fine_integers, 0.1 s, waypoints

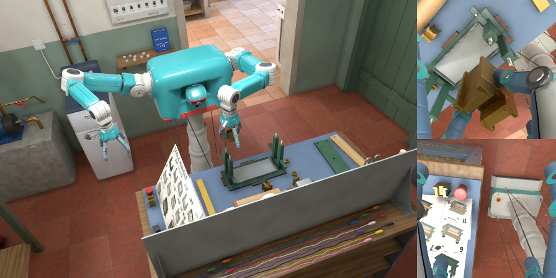R 330 -465 329, -1 1 -100, -77 64 1, 126, tips 0 -73 123, 72 0 123, 0 72 123, -72 0 123. L 500 38 355, 0 0 -100, 1 -100 0, 22, tips 0 17 121, 83 0 119, 0 -18 122, -75 0 122. Base. Camera 1475 -333 1292, -71 20 -67, 34 94 -8
33016,-46471,32915,13258,-28406,-195,12610,0,-7257,12321,7243,0,12326,0,7240,12327,-7243,0,12326,50000,3772,35468,-31406,-186,16,2230,0,1739,12120,8306,0,11880,0,-1831,12184,-7491,0,12174,0,0,0

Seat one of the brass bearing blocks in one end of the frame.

32862,-46596,32898,13181,-28454,-166,12610,0,-7253,12323,7235,0,12329,0,7235,12329,-7235,0,12329,49816,3588,35653,-31398,-26,-7,813,0,-1162,9930,8549,0,11687,0,2177,8644,-7498,0,12168,66,14,-22
